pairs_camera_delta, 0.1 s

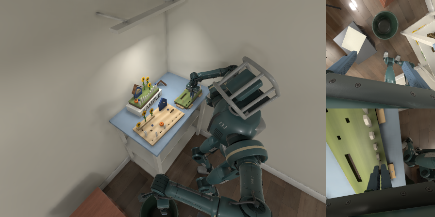R 259 -113 1390, 5 67 74, 78 44 -44, 5. L 3 421 726, 6 66 75, -7 -75 66, 110. Base. Camera 1060, -6 -66 -75

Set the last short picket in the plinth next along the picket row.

R: position x=-1 y=+2 z=+2 grip=-5 | base forward=+0 left=+0 turn_left=+0.0
